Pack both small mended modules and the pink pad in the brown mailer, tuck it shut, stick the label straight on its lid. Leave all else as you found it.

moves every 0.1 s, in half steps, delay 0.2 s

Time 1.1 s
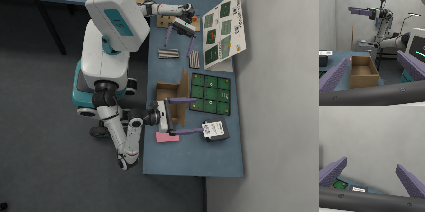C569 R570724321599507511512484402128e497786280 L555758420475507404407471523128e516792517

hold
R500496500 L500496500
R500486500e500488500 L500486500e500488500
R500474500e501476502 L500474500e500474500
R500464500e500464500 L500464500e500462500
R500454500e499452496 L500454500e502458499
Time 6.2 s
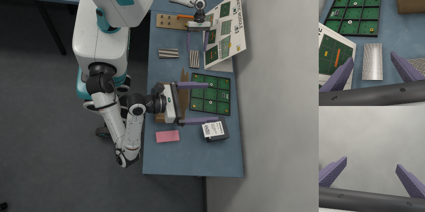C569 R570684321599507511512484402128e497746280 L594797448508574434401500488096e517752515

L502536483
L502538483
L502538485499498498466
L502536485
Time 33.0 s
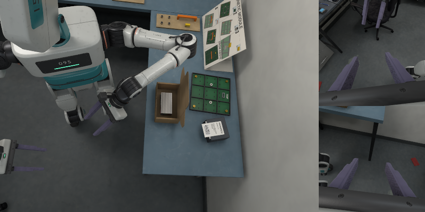C569 R407768275571570502503500400070e323762325 L458738307440571462447500585069e552696384

B556500499
B551500499
B542500499
B529500500
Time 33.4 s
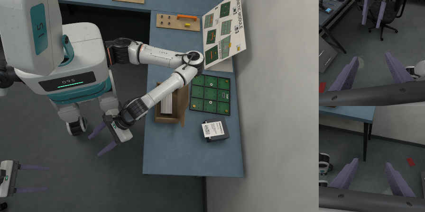C569 R413769253571571502503500400070e330762304 L465739285440571462447500585069e559696362

B513500500
B502500503
B499500509
B500500518
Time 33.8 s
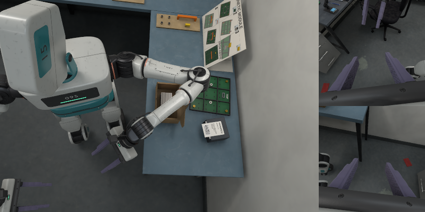C569 R417769240571571503503501400070e334762290 L469739271440571463447500585069e563696349

B502500526
R502500499 L502500499 B503500534
L502500501 B503500542
R502500499 B504500548
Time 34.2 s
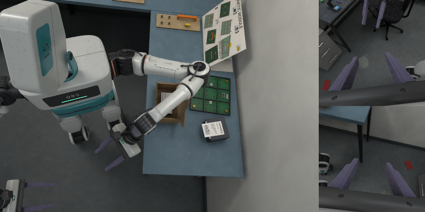C569 R424769240571571506508500400070e337762286 L473739274442571459443500582069e564696356

B505500554
R502500499 B505501560
B504501566
R501500502500498500500 B505500571
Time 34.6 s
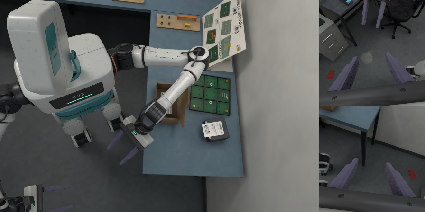C569 R443769239569571516522500403070e351762272 L487739280448571451431500573069e564696374

R501500502 L501500502 B505500574
Le499494502 B506500577
B506501579
B506501581
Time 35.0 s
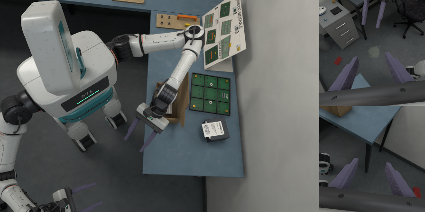C569 R471769242564571531543500410070e374762255 L505739292460571442418500557069e561696401

B505500582
B505500582
B506500581
B506501579
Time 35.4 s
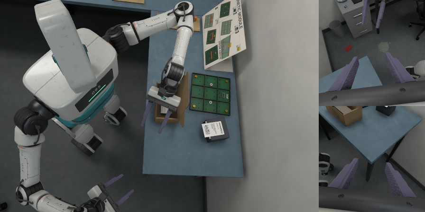C569 R501769254554571546564500423070e404762242 L522739310475571434406500535069e549696430

L502500499 B506501576
B505500572
B505500568
B504500564
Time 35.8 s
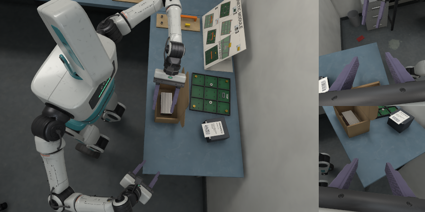C569 R527769272541571557581500441070e436762237 L534739332492571430401500511069e531696454

B504500559
B504500553
R499500498 B504500546
L499500498 B503500538
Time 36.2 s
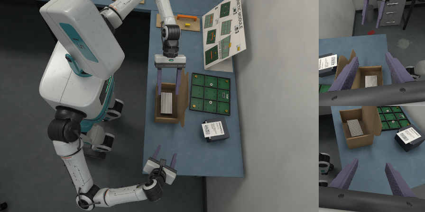C569 R545769291529571564591500458070e462762239 L540739351506571429400500491069e513696470

R499500498 B502501531
B501501524
B501500516
R499500498500502500500 L499500498 B501499507
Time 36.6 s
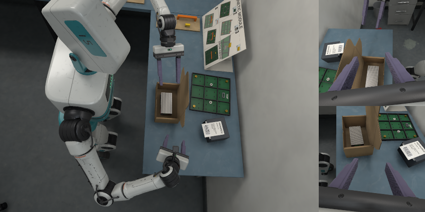C569 R553769304521571568595500470070e478762243 L541739364515571431402500479069e500696479

hold
R499500498
L500500500
hold
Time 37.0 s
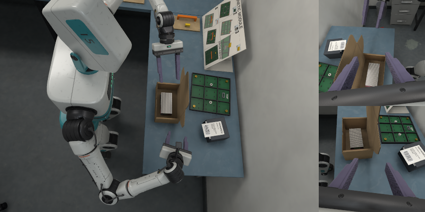C569 R555769307520571568596500472070e481762244 L541739366517571431403500476069e497695480

hold
R518498504500494500509 L502500522500500500471
R540494510500486500500 L506502548500502500500
R564490516502478499500 L517508574500504500500
